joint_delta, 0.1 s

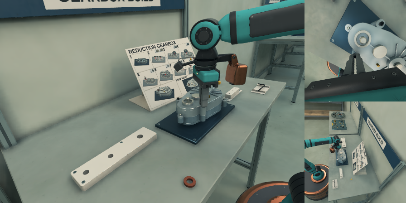R joints -17 -20 119 -1 81 151, 430 109 102, 0 -1 -100, 72 -70 1, 8. Camera 181 633 382, 62 -66 -42, -75 -65 -8

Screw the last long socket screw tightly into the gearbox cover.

R500500500500501500515
